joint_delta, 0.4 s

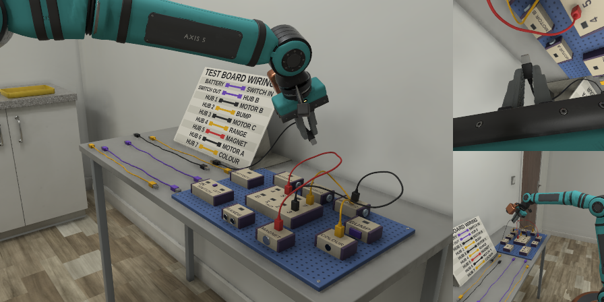R joints 50 13 88 20 52 -93, 640 -599 947, 50 -16 -85, -44 80 -41, 14. Camera -285 -760 1199, 88 35 -31, 37 -93 0

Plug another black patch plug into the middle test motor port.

R523490565641398548486
